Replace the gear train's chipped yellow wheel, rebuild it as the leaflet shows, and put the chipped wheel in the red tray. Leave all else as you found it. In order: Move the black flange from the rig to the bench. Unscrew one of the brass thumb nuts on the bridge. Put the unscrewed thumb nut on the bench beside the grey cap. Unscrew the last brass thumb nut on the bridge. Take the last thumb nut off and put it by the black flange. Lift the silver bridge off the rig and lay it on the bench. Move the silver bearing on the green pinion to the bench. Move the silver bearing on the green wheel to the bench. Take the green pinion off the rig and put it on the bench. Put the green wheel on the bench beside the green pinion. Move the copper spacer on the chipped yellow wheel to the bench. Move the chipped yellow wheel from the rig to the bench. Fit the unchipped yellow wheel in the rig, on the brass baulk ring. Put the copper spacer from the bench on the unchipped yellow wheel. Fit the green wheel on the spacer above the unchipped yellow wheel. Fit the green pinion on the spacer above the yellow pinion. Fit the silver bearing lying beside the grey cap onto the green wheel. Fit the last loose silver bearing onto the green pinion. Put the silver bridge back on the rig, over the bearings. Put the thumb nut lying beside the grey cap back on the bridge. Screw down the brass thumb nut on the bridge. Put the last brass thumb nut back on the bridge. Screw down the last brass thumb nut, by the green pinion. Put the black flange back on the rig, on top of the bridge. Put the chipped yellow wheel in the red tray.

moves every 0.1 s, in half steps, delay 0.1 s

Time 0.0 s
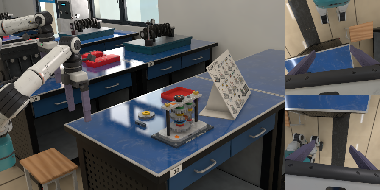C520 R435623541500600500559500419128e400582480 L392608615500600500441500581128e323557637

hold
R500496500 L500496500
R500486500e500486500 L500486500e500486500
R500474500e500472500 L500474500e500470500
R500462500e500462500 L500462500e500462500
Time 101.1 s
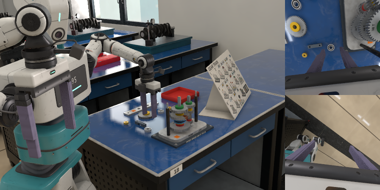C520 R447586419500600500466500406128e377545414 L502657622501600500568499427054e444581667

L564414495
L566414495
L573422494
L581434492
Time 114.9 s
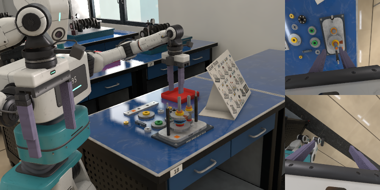C520 R448586419500600500466500406128e377545414 L533630610500600500567500426047e476589655

L508558491
L502572498
L500574500
L500566500
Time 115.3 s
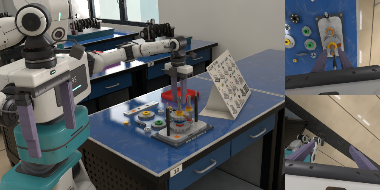C520 R448586420500600500466500406128e377545414 L535646608500600500568500426039e477592655

L500548500
L500528500
L500516500
L500508500
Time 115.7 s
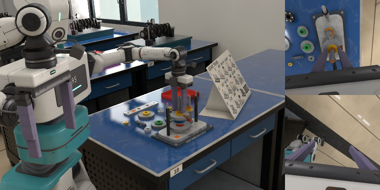C520 R448586419500600500466500406128e377545414 L535653608500600500568500426039e476593655

L500504500
hold
hold
L500500500500500500476
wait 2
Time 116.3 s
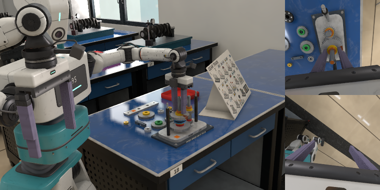C520 R448586419500600500466500406128e377545414 L535654608500600500568500426039e476593655

hold
hold
hold
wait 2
L500488500
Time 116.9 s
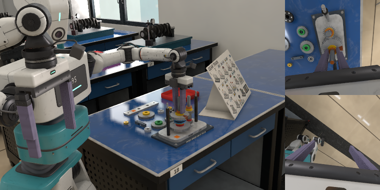C520 R448586419500600500466500406128e377545414 L535654608500600500568500426026e476593655

L500472500
L500448500
L500430498e511486494
L500422500e514484491
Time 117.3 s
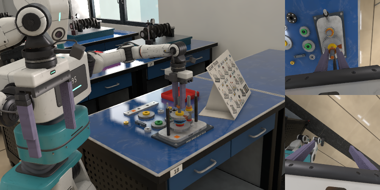C520 R448586420500600500466500406128e377545414 L535645608500600500568500426026e476592655

L498420502e514486491
L490434508e505488497
L480456518
L462482537
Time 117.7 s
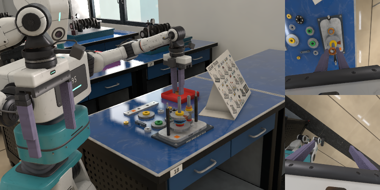C520 R448586419500600500466500406128e377545414 L532629610500600500567499426026e477588655

L444504556
L434520564
L432532566
L434542564e399480535
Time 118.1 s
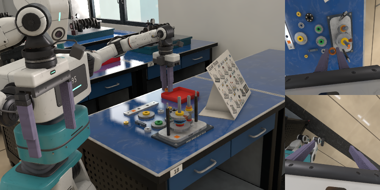C520 R448586420500600500466500406128e377545414 L520632622501600500567499426026e464586662

L436548563
L437550561
L437552561
L437552561e408482502
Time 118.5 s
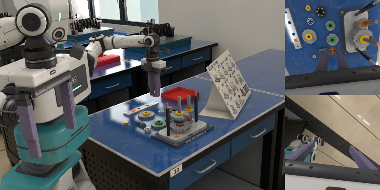C520 R448586420500600500466500406128e377545414 L504644637500600500568500426026e435579668

L437550561e417488496
L439550559e420490492
L439552561e427488487
L439554559e436490485
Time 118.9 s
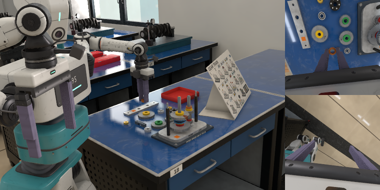C520 R448586420500600500466500406128e377545414 L492654648500600499567499426026e421577667

L441558558e446492485
L452568545e463502491
L467576532e486508497
L484574517502500500500e507510504
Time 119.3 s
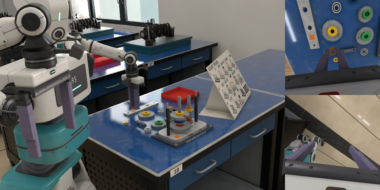C520 R447586419500600500466500406128e377545414 L479671660500600499568499426026e409577664

L495562505e515512507
L500542500
L500526500
L500514500
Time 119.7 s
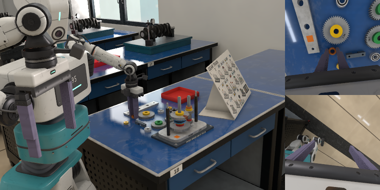C520 R448586420500600500466500406128e377545414 L478681660500600500567500426026e412579665

L500506500500500500521
L500504500
hold
hold
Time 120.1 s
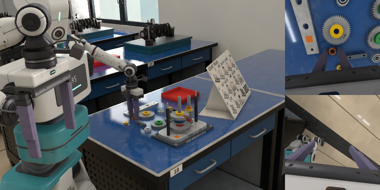C520 R448586419500600500466500406128e377545414 L478683660500600500567500426047e413579665

hold
hold
L500488500
L500472500
L502446498
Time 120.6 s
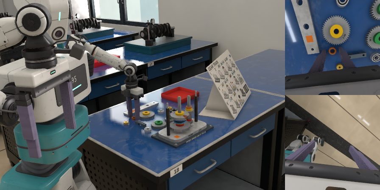C520 R448586420500600500466500406128e377545414 L478680660500600500567500426047e412578665

L506426493500500500513e479490492
L520420480e495494497
L538422463e522494504
L551432449e540500512
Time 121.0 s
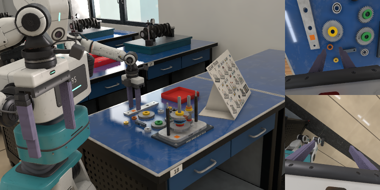C520 R447586419500600500466500406128e377545414 L483663656500600500567500426054e411576664

L559442442e558508516
L564446437e575510515
L564448437e581514512
L563448439
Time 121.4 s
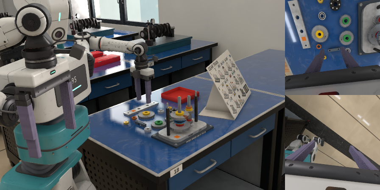C520 R448586419500600500466500406128e377545414 L495652645500600500567500426060e421577667

L566448438
L563450439
L563450439
L564450437
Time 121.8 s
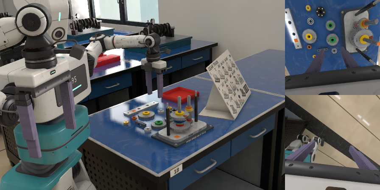C520 R448586419500600500466500406128e377545414 L511638630500600500567500426060e447582667

L566454436
L568464434
L568474434500500500492
L563490439
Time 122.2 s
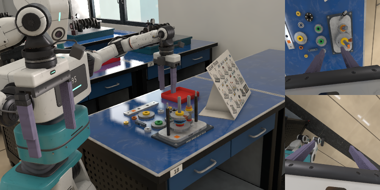C520 R448586419500600500466500406128e377545414 L526630616499600500568500426060e470587659

L553506448
L533526468
L515548487
L504566499
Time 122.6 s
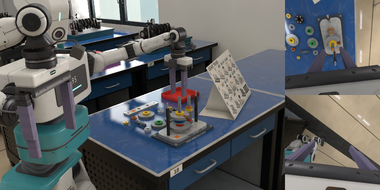C520 R448586419500600500466500406128e377545414 L534635608499600500568501426052e479591653

L500576500
L500574500
L500566500
L500548502
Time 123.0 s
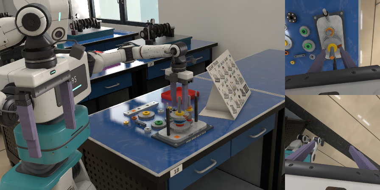C520 R448586419500600500466500406128e377545414 L535651608499600500567501426052e477593655

L500530502
L500516500
L500508498
hold
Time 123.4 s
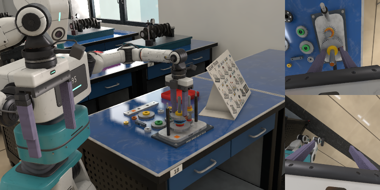C520 R448586419500600500466500406128e377545414 L535656608500600500567500426052e476593655

hold
L500500500500500500476
hold
hold
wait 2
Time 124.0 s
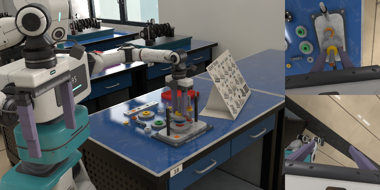C520 R448586419500600500466500406128e377545414 L534656608499600500568501426039e476594655

L500500500
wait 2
L500488500
L500472500
L500444498
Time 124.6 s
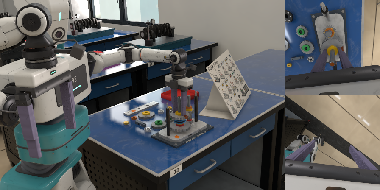C520 R448586420500600500466500406128e377545414 L534655608499600500567501426039e476593655

L500418498
L500410500e511484494
L500410500e514480493
L500416502
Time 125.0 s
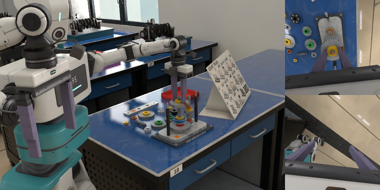C520 R448586420500600500466500406128e377545414 L534636608500600500568500426039e479590654

L497426505
L487452526
L476476548
L463496572
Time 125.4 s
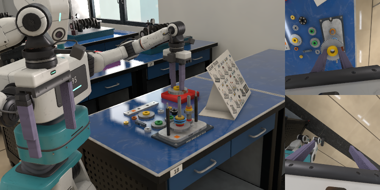C520 R448586419500600500466500406128e377545414 L532626612500600500567500426039e479588653

L456510585
L456520589
L456524589
L456526587
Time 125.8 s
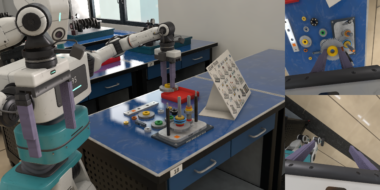C520 R448586420500600500466500406128e377545414 L522630633500600500567500426039e457584665

L456528587
L456528587
L456528587e427490510
L456526587
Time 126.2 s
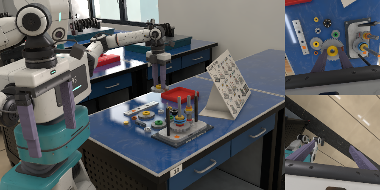C520 R448586420500600500466500406128e377545414 L511638653500600500567500426039e439581668

L458528587
L456528587
L456528587
L456528587
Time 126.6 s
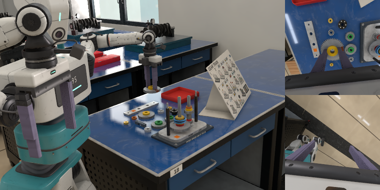C520 R448586420500600500466500406128e377545414 L501645672500600499567500426039e427578667

L456528587e466504497
L456528587
L456528585
L458528585
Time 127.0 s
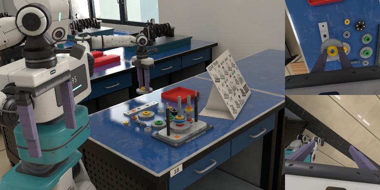C520 R448586420500600500466500406128e377545414 L491652691500600499567500426039e421579667

L458528587
L456530585e502516502
L459536582
L469550565
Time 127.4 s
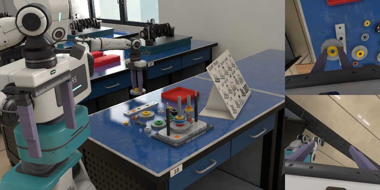C520 R448586420500600500466500406128e377545414 L481661710500600499567500426039e421582667

L479562545
L489564522
L497556505
L502540498e506518501
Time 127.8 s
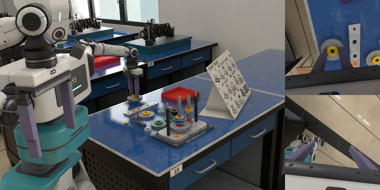C520 R448586420500600500466500406128e377545414 L478675716500600500567500426039e425587668

L500522498
L500510498
L500506498500500500521
hold
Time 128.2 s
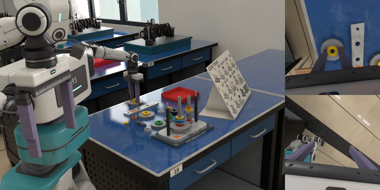C520 R448586420500600500466500406128e377545414 L478679716500600500568500426039e426589668

hold
hold
hold
hold
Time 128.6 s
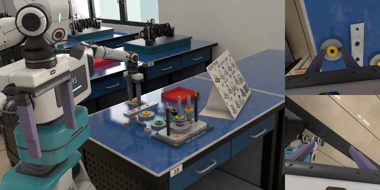C520 R448586419500600500466500406128e377545414 L478679716500600500567500426060e426589668

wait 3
L500490500
L500474500
L501456496
L505444487
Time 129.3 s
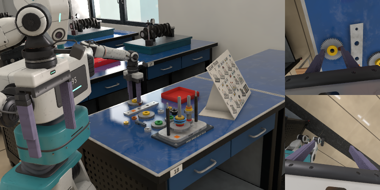C520 R448586420500600500466500406128e377545414 L478675716500600500567500426060e424586668

L511452464
L518468440e471486494
L524484421e473492494
L528494410e482492496
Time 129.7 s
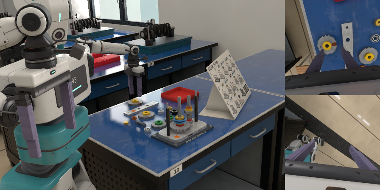C520 R448586419500600500466500406128e377545414 L482666706500600501567501426060e419583667

L529500406498500500500
L531500406
L531500406
L531502408e512502502
